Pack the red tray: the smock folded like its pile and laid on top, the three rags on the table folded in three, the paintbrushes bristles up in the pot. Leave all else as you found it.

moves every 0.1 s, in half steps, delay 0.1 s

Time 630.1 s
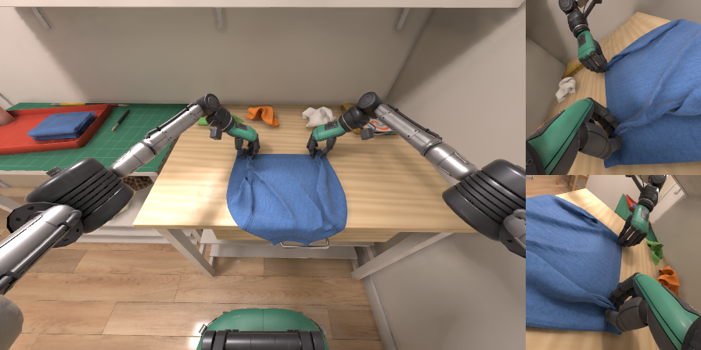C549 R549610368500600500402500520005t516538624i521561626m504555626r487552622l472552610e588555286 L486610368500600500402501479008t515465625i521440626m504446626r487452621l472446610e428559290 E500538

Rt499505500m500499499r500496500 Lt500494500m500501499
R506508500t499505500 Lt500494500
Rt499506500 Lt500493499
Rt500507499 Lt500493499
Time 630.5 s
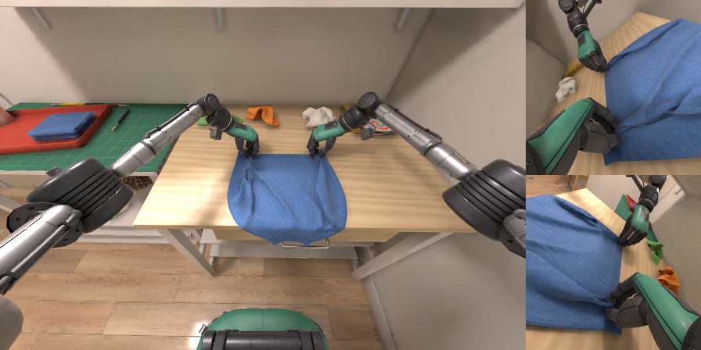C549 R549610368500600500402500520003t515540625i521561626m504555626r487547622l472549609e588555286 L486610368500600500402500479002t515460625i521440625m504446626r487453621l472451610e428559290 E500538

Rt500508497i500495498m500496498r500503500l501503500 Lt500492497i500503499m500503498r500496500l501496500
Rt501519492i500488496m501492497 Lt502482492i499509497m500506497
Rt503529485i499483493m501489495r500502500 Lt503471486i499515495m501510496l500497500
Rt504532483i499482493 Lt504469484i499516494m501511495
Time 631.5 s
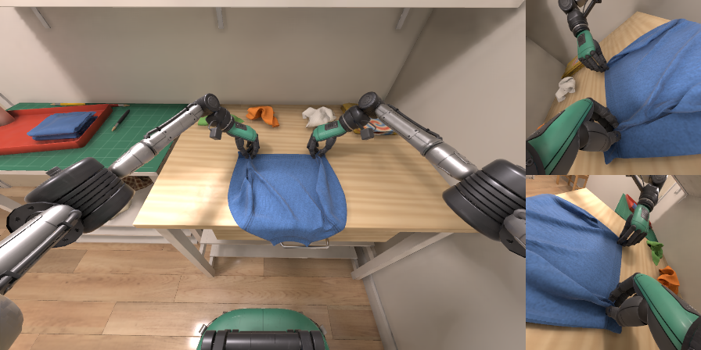C549 R550610369500600500402500520000t516543625i522559625m504556626r487550622l473552609e588555286 L485610368500600500402500479000t516457624i522441625m504445626r487449621l472447610e429559290 E500538

R507480512t503531484 L493480512
R507478512 L495478512
R506480510 L495480510
R506488508 L496488506
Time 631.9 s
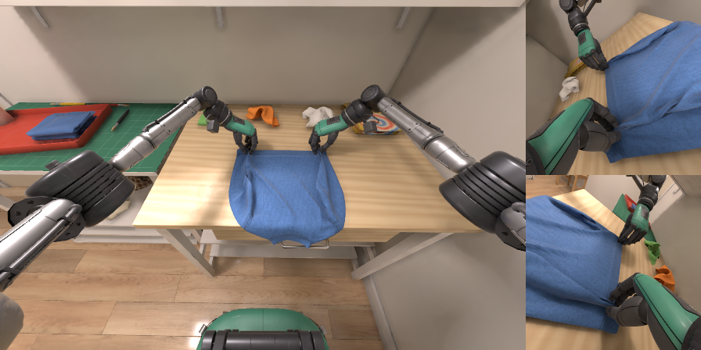C549 R551606371500600500402500520000t516543624i522559625m504556626r487550622l473552609e585552288 L484606371500600500402500479000t516456624i522441625m504445626r487449621l472447610e430556291 E500538

R504496502
hold
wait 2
R502500500
L496500500
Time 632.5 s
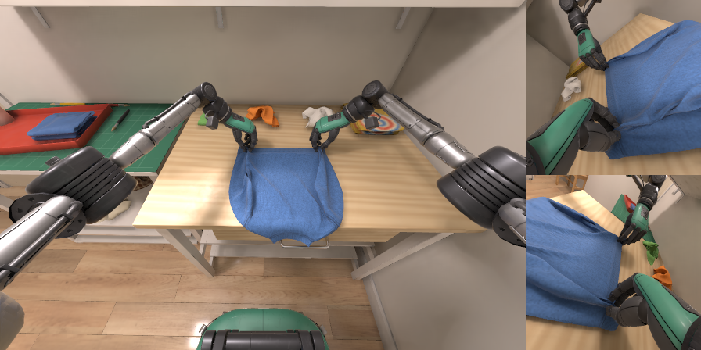C549 R551605372500600500402500520000t516543624i522559625m504556626r487550622l473552609e584551288 L484604371500600500402500479000t516456624i522441625m504445626r487449621l472447610e431555292 E500538

hold
hold
L498500500
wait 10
B501500500
B506500500
B514500500
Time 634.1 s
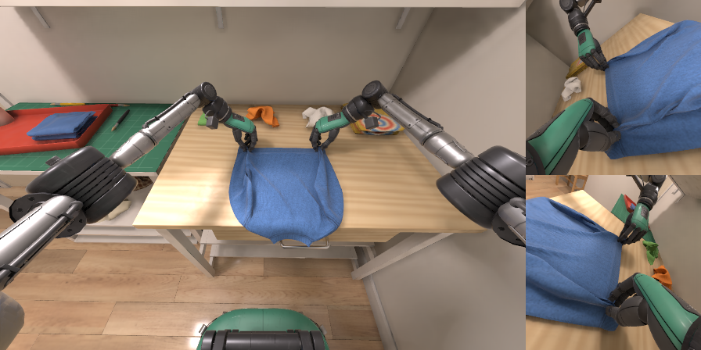C549 R551604372500600500402500520000t516543624i522559625m504556626r487550622l473552609e584551289 L484604372500600500402500479000t516456624i522441625m504445626r487449621l472447610e431555293 E500538

B521500500
B526500500
B529500500
B529500501
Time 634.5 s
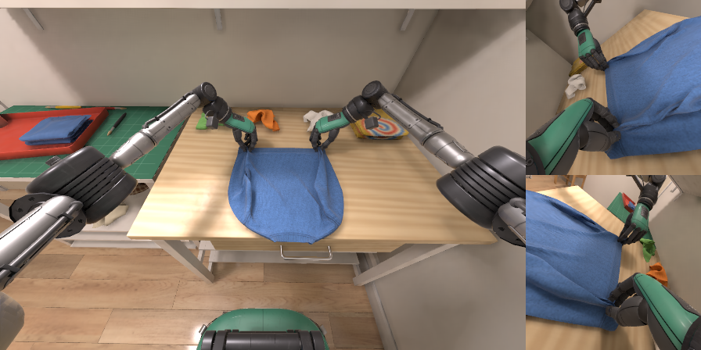C549 R551605372500600500402500520000t516543624i522559625m504556626r487550622l473552609e584551287 L484605372500600500402500479000t516456624i522441625m504445626r487449621l472447610e431555290 E500538

B526500501
B521500500
B514500500
hold
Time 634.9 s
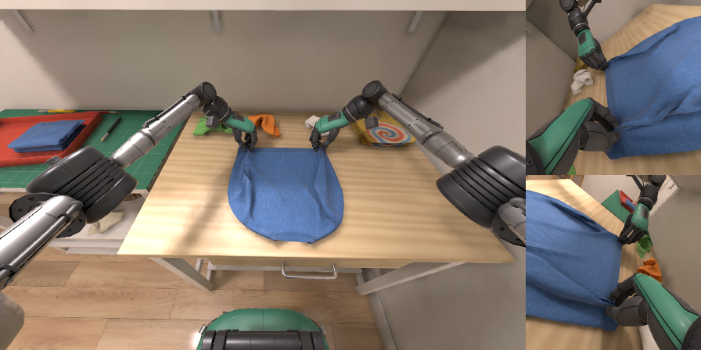C550 R551605372500600500402500520000t516543624i522559625m504556626r487550622l473552609e584551287 L484605371500600500402500479000t516456624i522441625m504445626r487449621l472447610e431555290 E500538

hold
hold
R500498498 L500498498 B501500500
R500502502
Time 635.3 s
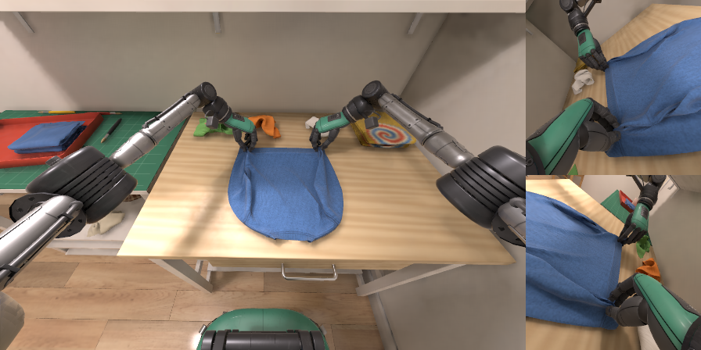C549 R551604372500600500402500520000t516543624i522559625m504556626r487550622l473552609e584551289 L484604372500600500402500479000t516456624i522441625m504445626r487449621l472447610e431555293 E500538

hold
L498500500
hold
hold
